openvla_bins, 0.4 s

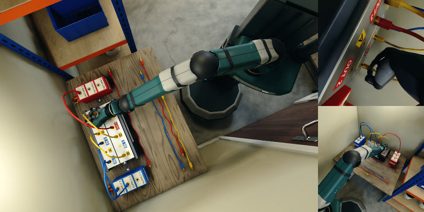R -343 42 908, -85 -27 46, -35 93 -10, 0, tips 17 36 106, 18 57 108, 7 44 63. Base. Camera 1032, -1 -12 -99

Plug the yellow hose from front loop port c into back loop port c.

128 128 128 128 128 128 1 126 119 136 126 136 136 128 128 128 128 128 128
